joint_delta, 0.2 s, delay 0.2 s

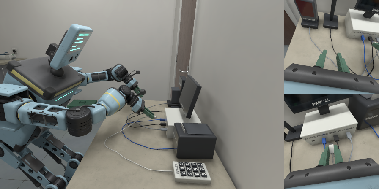R joints 122 8 -83 85 -143 78 73, 682 39 76, 78 9 -61, 11 -99 -1, 16. L joints 119 60 -68 123 -122 82 58, 582 268 116, 70 -3 -72, -4 -100 0, 33. Torso joints 273. Base. Camera 765 -847 506, -15 93 -33, 99 17 3

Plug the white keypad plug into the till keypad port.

R494365491361477487508484 B500500500
